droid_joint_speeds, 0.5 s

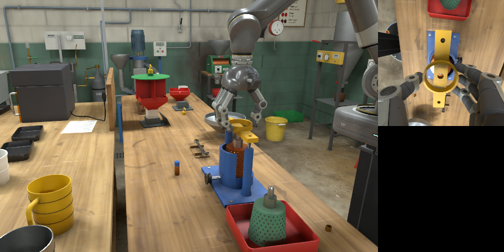R joints 52 19 43 114 -32 63 -10, 513 -119 217, 0 0 -100, 99 -14 0, 79, tips 0 -53 176, 30 39 178, 0 49 178, -30 38 178. Torso joints 813. Camera 982 648 486, -35 -89 -30, -93 37 0

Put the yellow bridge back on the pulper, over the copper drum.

[-0.02, 0.03, -0.01, 0.01, -0.01, -0.04, 0.03, 0.58, 0.000, 0.000, 0.000, 0.000, 0.000, 0.000, 0.000, 0.000, 0.000, 0.000, 0.000, 0.000, 0.000]
